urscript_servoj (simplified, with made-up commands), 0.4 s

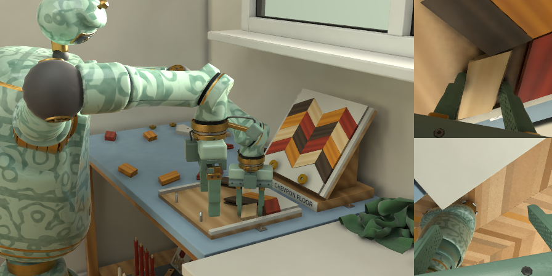R joints -4 115 20 118 142 -97 64, 416 -382 216, 0 0 -100, 0 -100 0, 110. L joints 106 -7 -118 56 133 -81 -22, 571 -41 28, 0 0 -100, 97 -24 0, 43. Torso joints 233. Base. Camera 280 -1358 628, 13 95 -29, 99 -13 0
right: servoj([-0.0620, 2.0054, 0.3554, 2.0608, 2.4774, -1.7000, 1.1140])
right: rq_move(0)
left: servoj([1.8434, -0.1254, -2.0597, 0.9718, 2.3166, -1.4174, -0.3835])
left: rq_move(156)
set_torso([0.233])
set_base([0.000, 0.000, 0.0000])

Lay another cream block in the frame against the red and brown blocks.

right: servoj([-0.0640, 2.0063, 0.3563, 2.0595, 2.4776, -1.6992, 1.1131])
left: servoj([1.8348, -0.1412, -2.0662, 0.9233, 2.3349, -1.4280, -0.3172])
left: rq_move(133)
set_base([0.000, 0.000, -0.0001])
